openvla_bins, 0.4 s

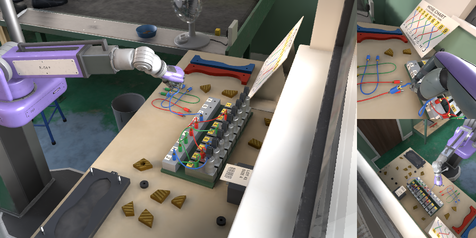R -19 -127 1459, 0 59 81, 94 -27 20, 0, tips 15 41 121, 18 49 119, 7 33 71, -8 29 64, -17 31 57. Base. Camera 962, -4 -79 -61

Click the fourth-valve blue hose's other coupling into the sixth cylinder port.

98 175 143 158 119 142 0 129 129 126 128 127 126 128 128 128 128 128 128 128 128 128 128 128 128
